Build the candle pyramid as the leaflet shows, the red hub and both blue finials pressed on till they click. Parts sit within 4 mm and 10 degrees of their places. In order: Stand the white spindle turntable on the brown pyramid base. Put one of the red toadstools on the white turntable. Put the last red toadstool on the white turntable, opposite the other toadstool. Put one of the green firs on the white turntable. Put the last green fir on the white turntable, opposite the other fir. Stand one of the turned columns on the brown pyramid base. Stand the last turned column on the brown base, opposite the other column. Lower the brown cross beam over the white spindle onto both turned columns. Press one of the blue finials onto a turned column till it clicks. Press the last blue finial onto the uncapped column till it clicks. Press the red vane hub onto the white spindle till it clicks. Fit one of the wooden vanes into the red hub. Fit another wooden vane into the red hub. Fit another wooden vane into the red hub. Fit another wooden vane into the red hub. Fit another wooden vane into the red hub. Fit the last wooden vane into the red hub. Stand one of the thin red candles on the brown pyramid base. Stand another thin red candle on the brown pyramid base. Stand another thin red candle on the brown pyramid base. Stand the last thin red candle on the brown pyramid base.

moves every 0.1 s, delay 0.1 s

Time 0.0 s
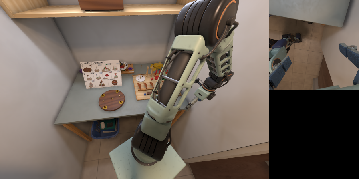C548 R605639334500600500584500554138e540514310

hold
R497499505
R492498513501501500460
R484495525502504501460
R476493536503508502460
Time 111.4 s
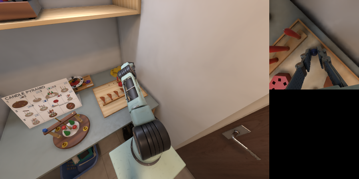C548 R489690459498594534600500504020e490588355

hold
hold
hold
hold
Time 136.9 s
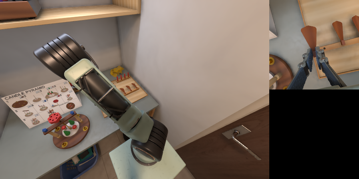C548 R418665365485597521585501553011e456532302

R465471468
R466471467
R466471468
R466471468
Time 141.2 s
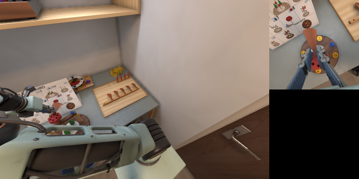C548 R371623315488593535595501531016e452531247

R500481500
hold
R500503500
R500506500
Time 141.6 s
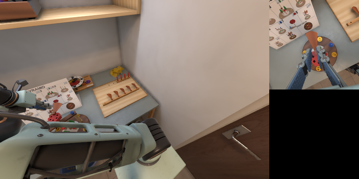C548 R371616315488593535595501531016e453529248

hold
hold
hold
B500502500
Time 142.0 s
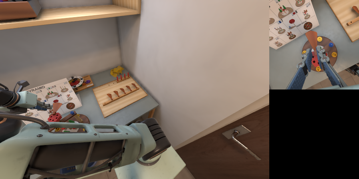C548 R371618315488593535595501531016e453530248

B500508500
B500514500
B500521500
B500525500
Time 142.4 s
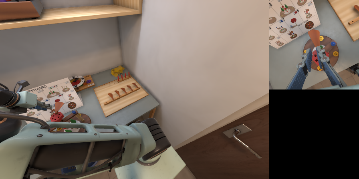C548 R371618315488593535595501531016e453530248

B500530500
B500533500
B500534500
B500535501
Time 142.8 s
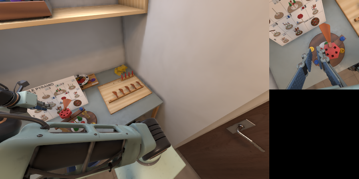C548 R371618315488593535595501531016e454530249

B501534501
B501532500
B500528500
R501499500500500501500 B500525500
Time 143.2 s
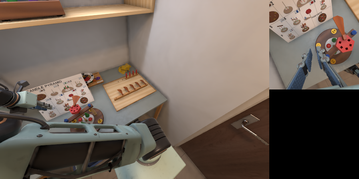C548 R371618315488593535595501531016e453530248

B500520500
B500514500
R500500501 B500507500
hold
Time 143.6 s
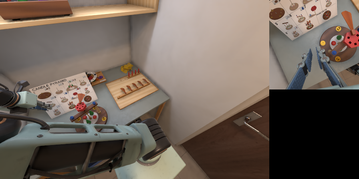C548 R371618315487593535595501531016e454529248

hold
hold
hold
R506499505
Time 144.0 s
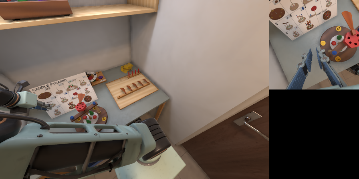C548 R371618315487593535595502531016e453529248

R514499512
R525499522499499500500
R534500530499498499500
R539501534499497499500
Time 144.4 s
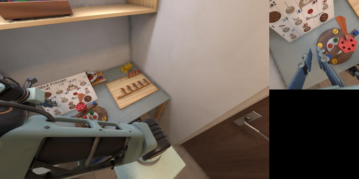C548 R381618324487593534595501532016e458524252

R540504534499497499500
R540508534499497499500
R539511534499498499500
R539513533499498499500e509492519
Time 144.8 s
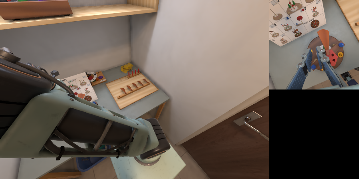C548 R398621339487594532593501536016e464517261

R539514532499498499500
R539516532499497499500
R538518532499497499500
R538520532499498499500
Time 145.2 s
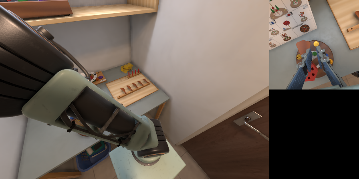C548 R414628352486595529592501540016e468514272

R537522531499498499500
R537523531499497499500
R536523530
R537525530500498499500
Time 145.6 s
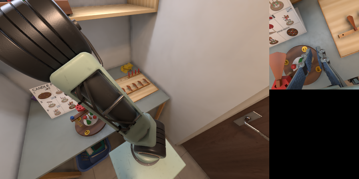C548 R428636364486595527590501543016e469515282

R536526530499497499510
R535525529499497499500e506509537
R535525529499498499500e507511537
R535526529499498500500e511512538
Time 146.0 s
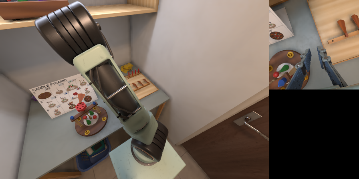C548 R444648377487596525588500547026e471518298

R535526529499497500500e514513539
R536526529500497499500e516515539
R536525530500497499500
R536525529499497499500
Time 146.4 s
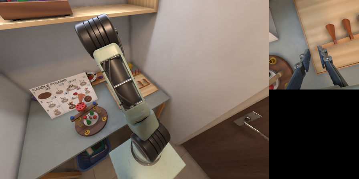C548 R461661392487596523586500551026e479526319

R535525528
R530525525500498500500
R524523520
R514518511
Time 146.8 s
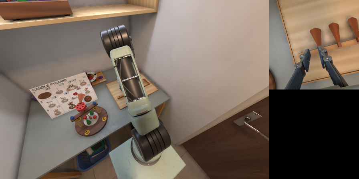C548 R473670402486597522585500553026e485532330

R506513505
R501507501
R500503500500500499500
hold
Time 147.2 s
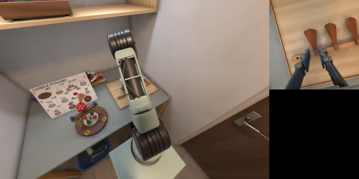C548 R476675404487597522585500553026e488537336

hold
R500505500500500501500
R501510500
R501515500
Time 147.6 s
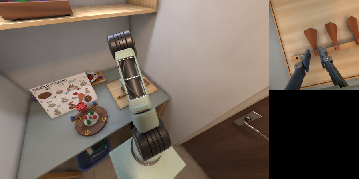C548 R476677404486597522585500553026e488538336

R500517500500501501496
R500514500
R501508500
R500504499
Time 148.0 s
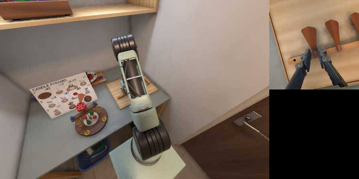C548 R476683404485597522585501553022e490542340

hold
hold
R500500500499500500486
hold
